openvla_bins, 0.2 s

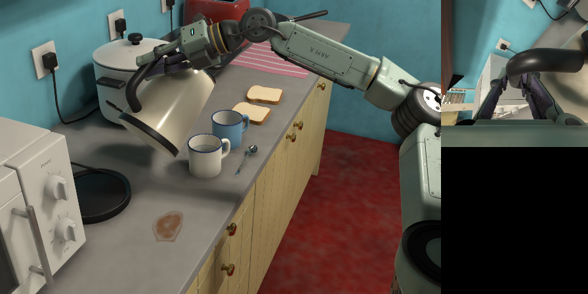R -153 -174 962, -93 28 24, 35 48 80, 22. Camera 681, 2 -84 -54

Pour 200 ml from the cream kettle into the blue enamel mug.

139 110 145 117 135 144 1
